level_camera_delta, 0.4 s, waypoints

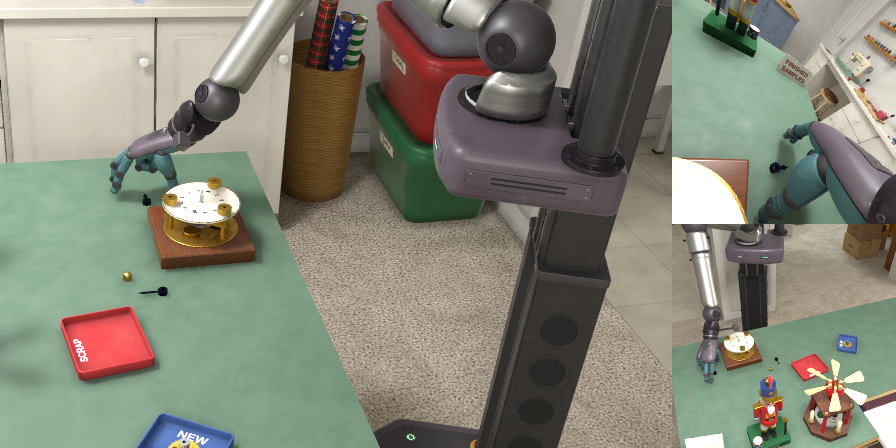R -243 954 1547, -3 100 1, -98 -3 19, 96, tips 15 -12 123, 23 105 124, 7 106 125, -10 41 66, -21 39 59. Base. Camera 977, 6 54 84, 99 -11 0

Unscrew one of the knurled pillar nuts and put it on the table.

R510430490500532500461t500526501i500475501m500478500r500500500l500500500 B499500500
